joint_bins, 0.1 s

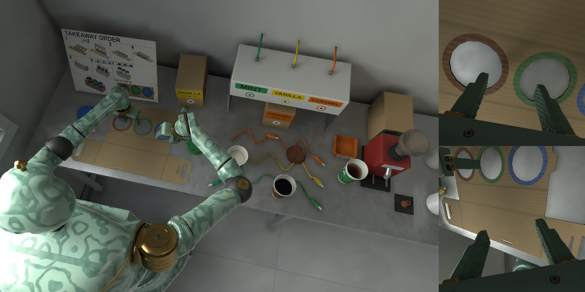R joints 68 42 -69 100 -115 80 16, 481 -102 158, 3 53 -85, 21 -83 -51, 60. L joints 58 4 -46 53 74 -115 -112, 569 109 41, 0 1 -100, -3 -100 -1, 60. Torso joints 371. Base. Camera 45 -398 1277, 37 6 -93, 20 -98 1

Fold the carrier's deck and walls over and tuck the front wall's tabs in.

117 132 140 132 133 119 159 139 128 126 127 120 124 136 122 139 128 128 128 128
